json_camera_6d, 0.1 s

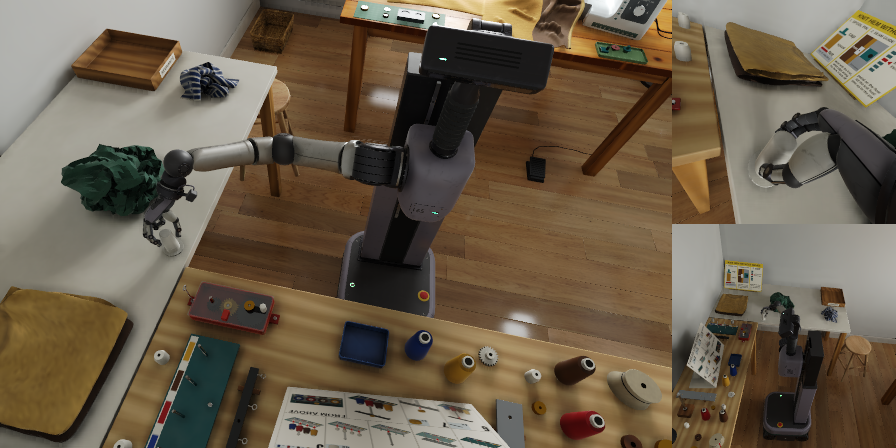R -441 35 1028, 15 81 57, -87 38 -31, 39, tips 12 14 104, 20 65 106, 5 66 106, -8 36 49. Base. Camera 1728, 6 -55 -83
{"arm": {"position": [-0.441, 0.035, 1.028], "rotation": [0.467, 0.455, -0.758, -0.872, 0.379, -0.310], "gripper": 0.039, "thumb": [0.012, 0.014, 0.104], "index": [0.020, 0.065, 0.106], "middle": [0.005, 0.066, 0.106], "ring": [-0.008, 0.036, 0.049]}, "base": [0.000, 0.000, 0.000]}

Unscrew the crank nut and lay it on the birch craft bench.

{"arm": {"position": [-0.441, 0.034, 1.026], "rotation": [0.468, 0.455, -0.758, -0.872, 0.379, -0.311], "gripper": 0.040, "thumb": [0.013, 0.013, 0.104], "index": [0.020, 0.065, 0.105], "middle": [0.005, 0.066, 0.106], "ring": [-0.008, 0.035, 0.054]}, "base": [0.000, 0.000, 0.000]}
